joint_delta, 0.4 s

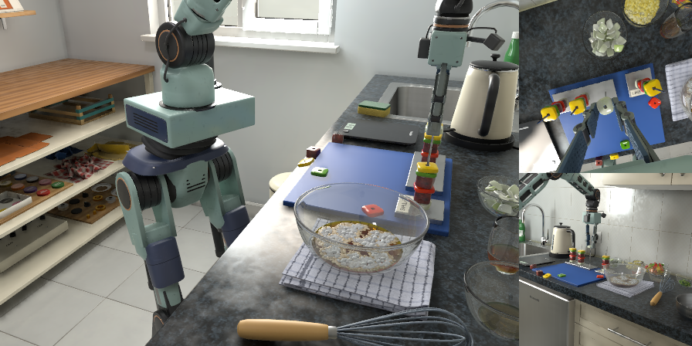R joints -8 41 27 75 -19 68 11, 563 240 160, 0 0 -100, 43 -90 0, 32. Torso joints 419. Base. Camera 966 -628 442, -67 62 -41, 68 73 0

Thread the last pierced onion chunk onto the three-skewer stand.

R492542481544483415514498
